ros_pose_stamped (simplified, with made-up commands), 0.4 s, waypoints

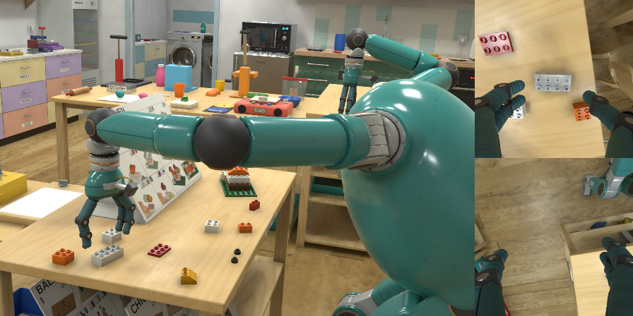R 248 -462 944, 0 1 -100, 0 100 1, 126, tips 0 -75 146, 12 74 147, -12 74 147. L 571 432 781, 1 0 -100, 20 98 0, 81, tips 0 50 145, 12 -48 146, -12 -48 146. Base. Camera -54 1261 1251, 36 -89 -28, -92 -39 5
right_pose: {position: {x: 0.2480, y: -0.4616, z: 0.9435}, orientation: {x: 0.000, y: 1.000, z: 0.003, w: 0.002}}
right_gripper: {position: 0.1261}
right_thumb: {thumb_x: 0.0000, thumb_y: -0.0749, thumb_z: 0.1456}
right_index: {index_x: 0.0115, index_y: 0.0736, index_z: 0.1467}
right_middle: {middle_x: -0.0115, middle_y: 0.0736, middle_z: 0.1467}
left_pose: {position: {x: 0.5705, y: 0.4322, z: 0.7812}, orientation: {x: 0.100, y: 0.995, z: 0.002, w: 0.004}}
left_gripper: {position: 0.0805}
left_thumb: {thumb_x: 0.0000, thumb_y: 0.0496, thumb_z: 0.1450}
left_index: {index_x: 0.0115, index_y: -0.0478, index_z: 0.1460}
left_middle: {middle_x: -0.0115, middle_y: -0.0482, middle_z: 0.1463}
base: {forward: 0.0000, left: 0.0000, turn_left: 0.000}

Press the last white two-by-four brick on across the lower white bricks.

right_pose: {position: {x: 0.2480, y: -0.4615, z: 0.9435}, orientation: {x: 0.000, y: 1.000, z: 0.003, w: 0.002}}
left_pose: {position: {x: 0.5701, y: 0.4309, z: 0.7742}, orientation: {x: 0.096, y: 0.995, z: -0.001, w: 0.003}}
left_gripper: {position: 0.0811}
left_thumb: {thumb_x: 0.0000, thumb_y: 0.0499, thumb_z: 0.1450}
left_index: {index_x: 0.0115, index_y: -0.0482, index_z: 0.1460}
left_middle: {middle_x: -0.0115, middle_y: -0.0485, middle_z: 0.1462}
base: {forward: 0.0001, left: 0.0001, turn_left: 0.000}
